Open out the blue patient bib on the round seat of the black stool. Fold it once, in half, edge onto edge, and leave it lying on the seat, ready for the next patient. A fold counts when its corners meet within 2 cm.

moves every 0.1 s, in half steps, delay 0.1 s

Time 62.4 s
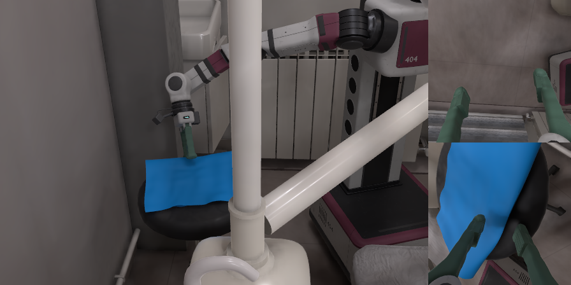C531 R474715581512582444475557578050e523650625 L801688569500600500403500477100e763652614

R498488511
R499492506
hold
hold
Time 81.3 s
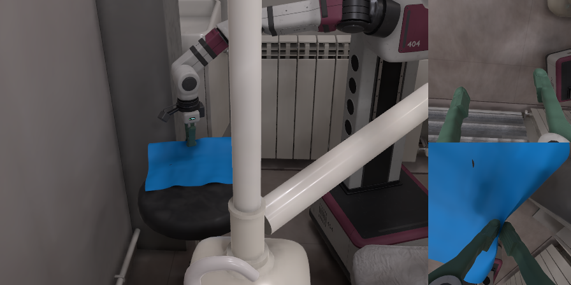C531 R474716599499600503473497596001e521631622 L801677569500600500403500477100e763641615

R509500435496498500500
R511500429
R510500426498498499500
R509498428
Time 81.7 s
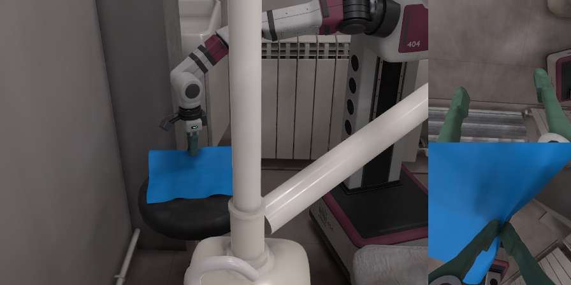C531 R477716585500600501472499596001e520632616 L801677569500600500403500477100e763641615

R510494431498498499500
R509490433
R509484433500498500500
R507480436
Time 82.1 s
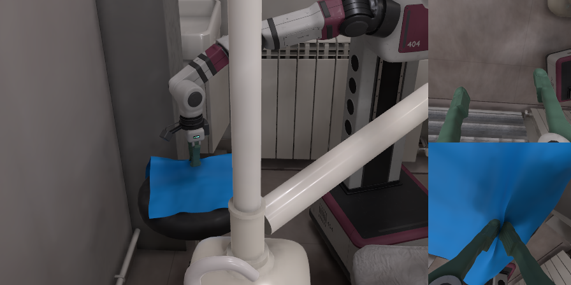C531 R479714569500600500471500596001e520636606 L801677569500600500403500477100e763641615

R506480440
R508480446
R509478451
R506480464
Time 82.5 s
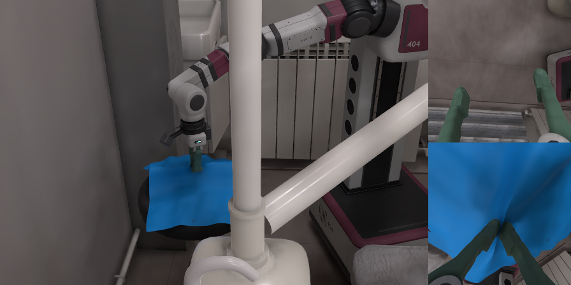C531 R480710556500600500470500595001e522637596 L801677569500600500403500477100e763641615

R503486476
R502492489
hold
R500500500
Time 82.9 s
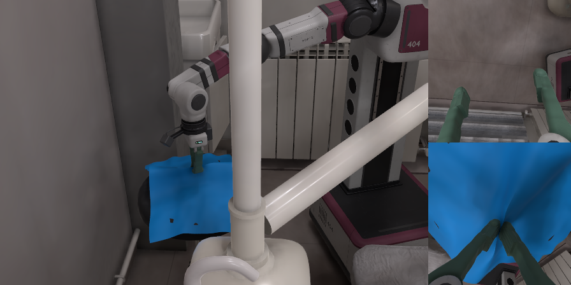C531 R481707552500600500470500595001e522637591 L801677569500600500403500477100e763641615

hold
R500502500 L500502500
R500512500e498510503 L502512501e500512500
R500526500e498526503 L502528501e500528500
R500538500e499538502 L500538500e500540500
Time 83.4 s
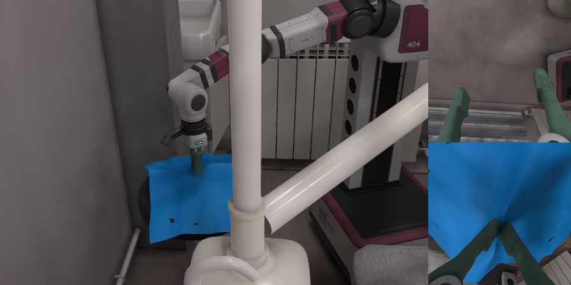C531 R481708552500600500470500595001e522638592 L801678569500600500403500477100e763642615

R500542500e499542502 L500542500e500542500
R500540500e499540502 L500538500e500540500
R500526500e499526502 L500524500e500526500
hold
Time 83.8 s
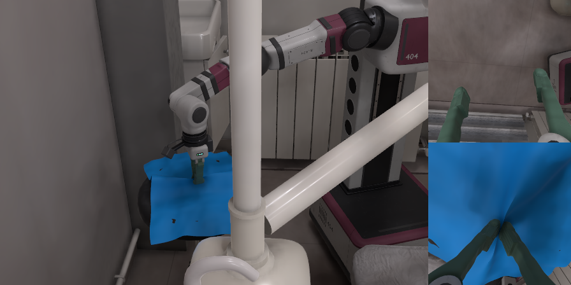C531 R481717552500600500470500595001e522647592 L801687569500600500403500477100e763651615

hold
hold
hold
hold
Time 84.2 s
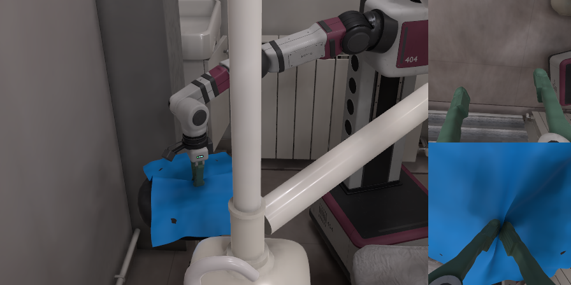C531 R481718552500600500470500595001e522648592 L801688569500600500403500477100e763652614

R498500499500500500540
R498498499499498502540
R500500500499498502540
R500500500500500500540
R500500500501500498540
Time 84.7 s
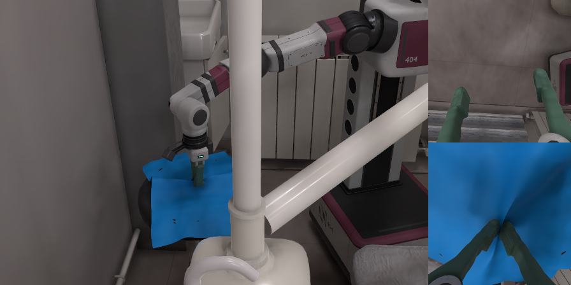C531 R481718552499600500469500595005e522648592 L801688569500600500403500477100e763652614

R500500500500500500540
R500500500500500500540
R500500500500500500540
R500500500500500500540
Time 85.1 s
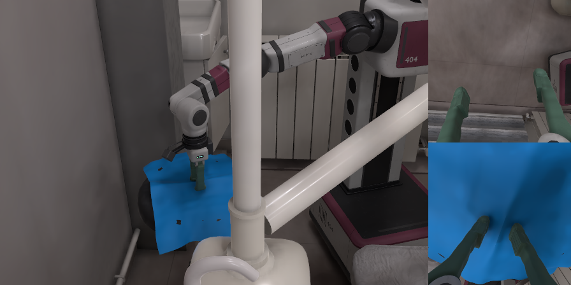C531 R481718552500600500469500595038e522648592 L801688569500600500403500477100e763652614

R500500500500500500540
R500500500500500500540
R500500500500500500535
hold
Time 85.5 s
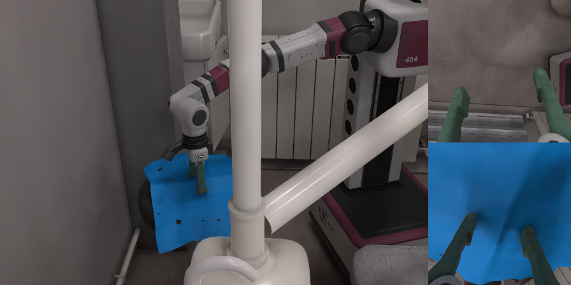C531 R481718552500600500469500595074e522648592 L801688569500600500403500477100e763652614

hold
hold
hold
R504494498500506500500
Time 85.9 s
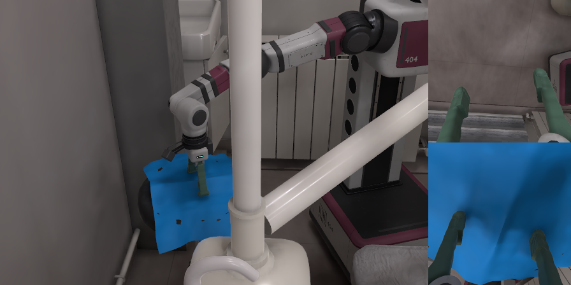C531 R481718552500600500469500595100e522648592 L801688569500600500403500477100e763652614

R507488493500512500500
R508492491500514500500
R509500489500514500500
R505512491
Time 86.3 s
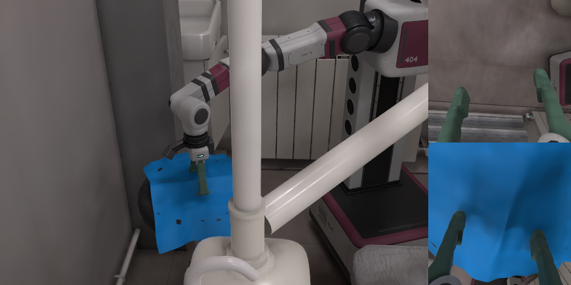C531 R482717550500600500476500597100e522647592 L801688569500600500403500477100e763652614

R502522497
R500526500
R500522500
R500514500
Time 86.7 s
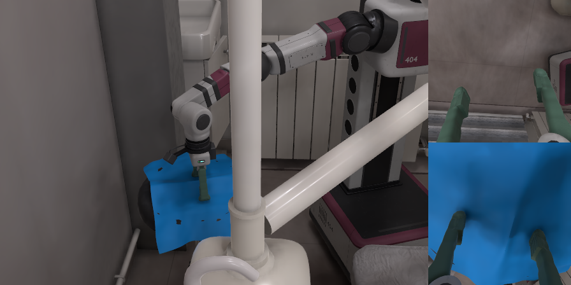C531 R483721549500600500480500598100e523650590 L801688569500600500403500477100e763652614

hold
hold
hold
R500510500500500500490
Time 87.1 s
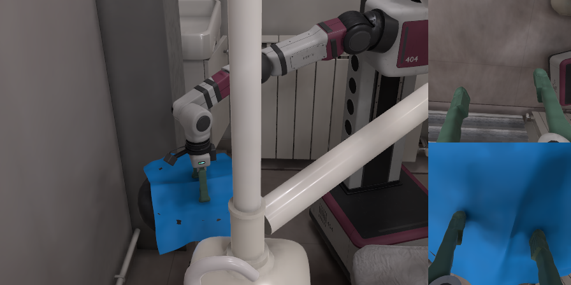C531 R483721549500600500480500598100e523650590 L802689569500600500403500477100e763652614

R500510500500500500490
R499510502500500500490
hold
hold
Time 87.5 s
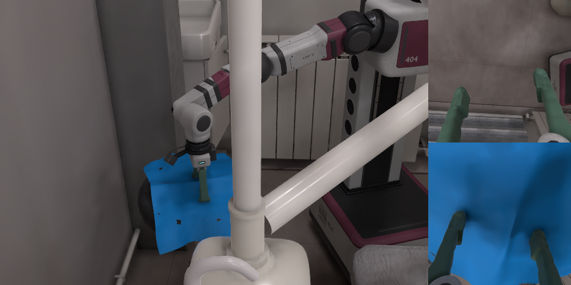C531 R483721549499600500480500598100e523650590 L802689569500600500403500477100e763652614

R500512500501500498490
R500514500501500498490
R500514500500500500490
R499514502500500500490 L497498498
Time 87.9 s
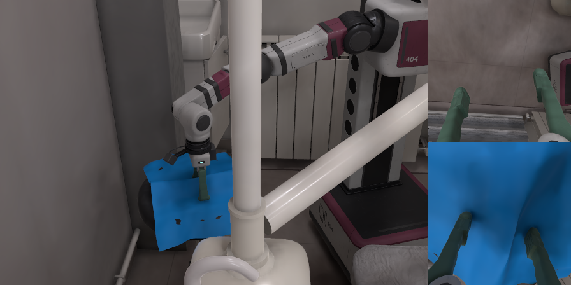C531 R483720549499600500480500598081e523650589 L802689569500600500403500477100e763652614

R499516502501502498490
R499516502501500498490
R501516503500500500490
R501518503500500500490
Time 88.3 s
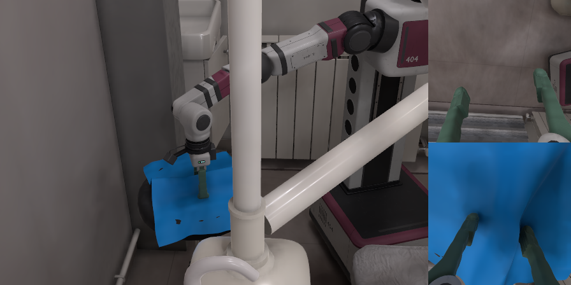C531 R483720549499600500480500598064e523650589 L802689569500600500403500477100e763652614

R499518502501500498490
R499518502501500498490
R500518500500500500490
R499518502500500500490
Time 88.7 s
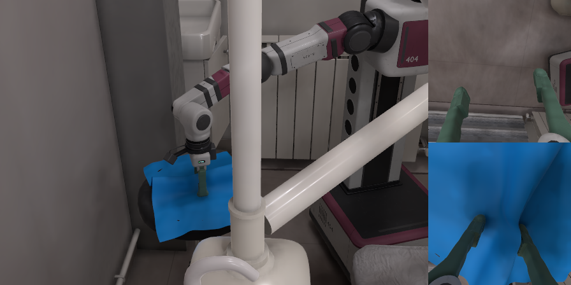C531 R483720549499600500480500598044e523650590 L802689569500600500403500477100e763652614

R499518502501500498490
R499518502501500498490
R499516502500500500490
R501516503500500500490
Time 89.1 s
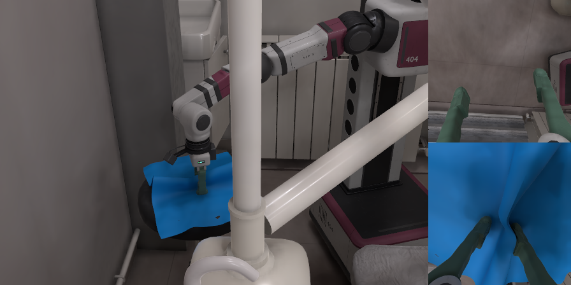C531 R483720549499600500480500598024e523650589 L802689569500600500403500477100e763652614

R501516503501500498490
R499514502501500498491
R500514500500500500493
hold
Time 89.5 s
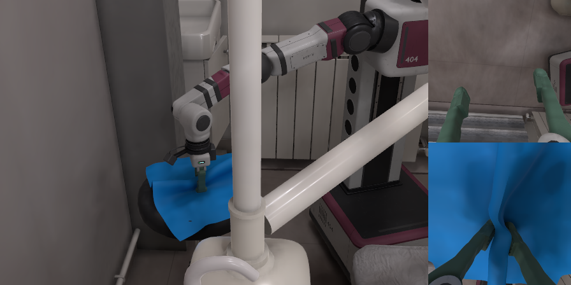C531 R483721549500600500480500598006e523650590 L802689569500600500403500477100e763652614

hold
R499512502501500498495
hold
hold
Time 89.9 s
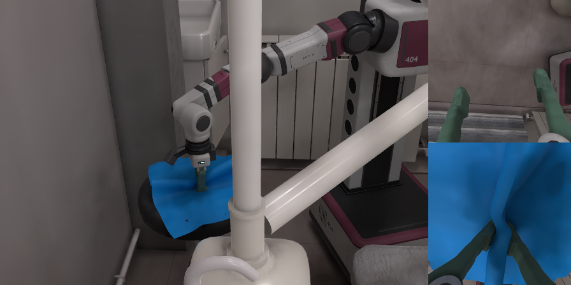C531 R483721549500600500480500598002e523650590 L802689569500600500403500477100e763652614

hold
hold
hold
R500500500498500499500
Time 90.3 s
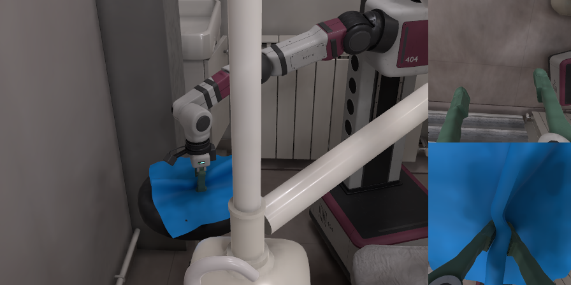C531 R483721549499600500480500598001e523651589 L802689569500600500403500477100e763652614

R500482500497502498500
R499456497494502499500
R500428496488500497500
R504418493483500497500
